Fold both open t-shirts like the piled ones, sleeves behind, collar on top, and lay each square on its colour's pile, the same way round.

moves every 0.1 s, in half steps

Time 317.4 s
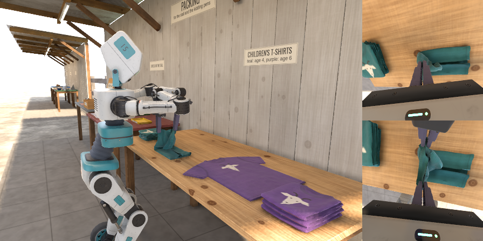C510 R460591655498598518549517414005e499538578 L487591673485598512547518414005e441525716

R498500506500498500500 L497500507 B500500492
R497500507502498501500 L496500509500498500500 B500500491
R496500509502496501500 L496500511500496500500 B500500489
R496500509500496500500 L495500513499496502500 B500500488
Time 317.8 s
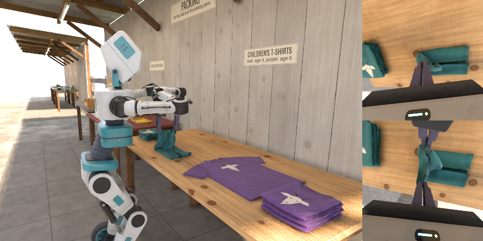C510 R461591655497598519548518414005e497538576 L488591672485598512547517413005e443525716

R496500511500496500500 L494500515501496503500 B500500487
R495500513500496500500 L491500518502496501500 B500500486
R495500513500494500500 L490500520500494500500 B500500484
R494498515500494500500 L492500521500494500500 B500500483
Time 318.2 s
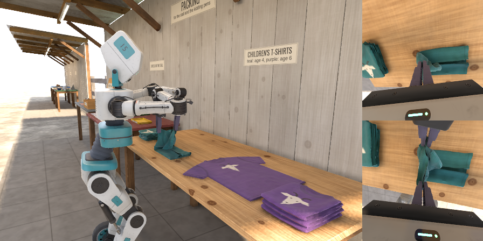C510 R461591654498598519548518414005e495538575 L488591672485598512546518413005e446525717

R496500516500494500500 L492500521500494500500 B500500483
R495500518500494500500 L491500524500494500500 B500500482
R493500519500494500500 L488500525500494500500 B500500480
R492500521500494500500 L487500527500492500500 B500500479
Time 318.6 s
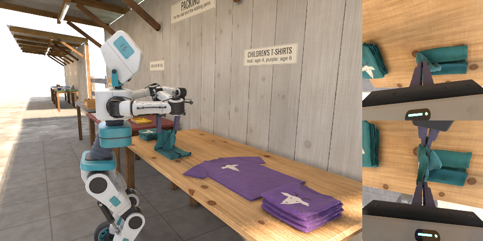C510 R461591653498598518547517413005e492538573 L488591671486598512545518413005e449525719

R494500521502492501500 L487500527502492501500 B500500479
R494500521502492501500 L489500530501492503500 B500500479
R491500522500492500500 L488500532500492500500 B500500478
R491500524500492500500 L486500531500492500500 B500500477
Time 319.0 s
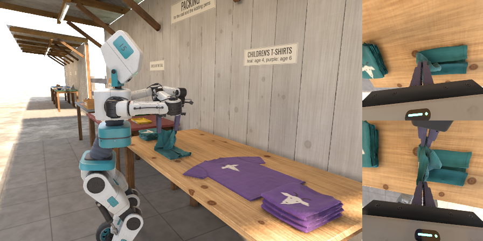C510 R461591653498598519546518413005e488538571 L489591670486598512545518412005e452525721

R491498524500492500500 L486498531500490500500 B500500476
R493498523500490500500 L487500534500490500500e484492530 B500500476
R493500523500490500500 L487500534502492501500 B500500477
R493500525503490499500 L485500535501490503500 B500500477
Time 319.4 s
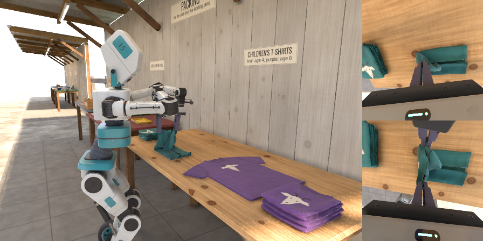C510 R461591653498598519546518413005e484538569 L489591670485598513545518413005e455523723

R492500527503490499500 L485500535499490502500 B500500476
R492500527500492500500 L487500534500492500500 B500500476
R491500524500492500500 L487500534500492500500 B500500476
R491500524500490500500 L485500535500490500500 B500500476
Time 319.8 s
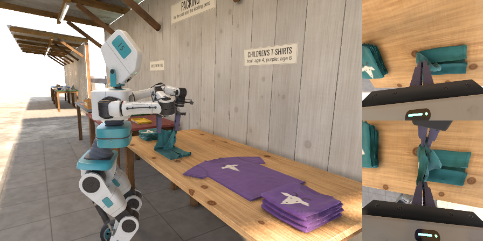C510 R461591653498598519546518413005e480538568 L489591670485598512545518412005e459524725

R493500525500490500500 L485500535502490501500 B500500477
R493500525500492500500 L487500536502490501500 B500500477
R491500524500492500500 L487500534500490500500 B500500478
R491500524500490500500 L485500533500492500500 B500500478
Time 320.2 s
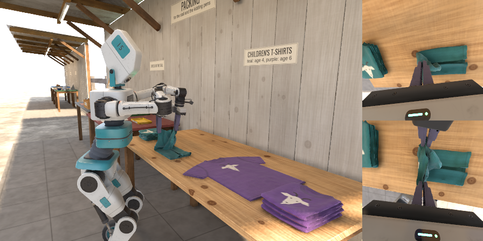C510 R461591653498598519546518413005e475537567 L489591670485598512545518413005e462524727

R493500525500490500500 L485500533500492500500 B500500479
R493500523502492501500 L488500532502492501500 B500500480
R491500522502492501500 L489500530501492503500 B500500481
R494500521500492500500 L487500529499492502500 B500500481
